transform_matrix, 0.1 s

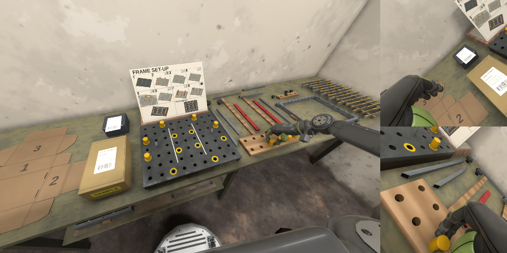R 434 -509 866, 0 0 -100, 88 48 0, 18, tips 15 29 124, 24 62 126, 6 63 125, -10 40 64, -21 40 58. L 302 430 1179, 0 0 -100, -100 0 0, 96, tips 15 12 123, 21 -106 124, 4 -106 125, -13 -107 122, -28 -104 102. Base. Head -10 45. Camera 100 -15 1391, 70 -12 -71, -18 -98 0
right matrix: -0.481 0.877 0.002 0.434 0.877 0.481 0.004 -0.509 0.003 0.004 -1.000 0.866; gripper: 0.018; thumb: 0.015 0.029 0.124; index: 0.024 0.062 0.126; middle: 0.006 0.063 0.125; ring: -0.010 0.040 0.064; little: -0.021 0.040 0.058
left matrix: 0.001 -1.000 0.000 0.302 -1.000 -0.001 0.001 0.430 -0.001 0.000 -1.000 1.179; gripper: 0.096; thumb: 0.015 0.012 0.123; index: 0.021 -0.106 0.124; middle: 0.004 -0.106 0.125; ring: -0.013 -0.107 0.122; little: -0.028 -0.104 0.102
base: 0.000 0.000 0.000
head: -0.176 0.784

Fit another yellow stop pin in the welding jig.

right matrix: -0.481 0.877 0.003 0.434 0.877 0.481 0.005 -0.509 0.003 0.005 -1.000 0.869; gripper: 0.002; thumb: 0.016 0.045 0.119; index: 0.023 0.052 0.123; middle: 0.006 0.055 0.122; ring: -0.010 0.040 0.062; little: -0.021 0.040 0.056
head: -0.175 0.784
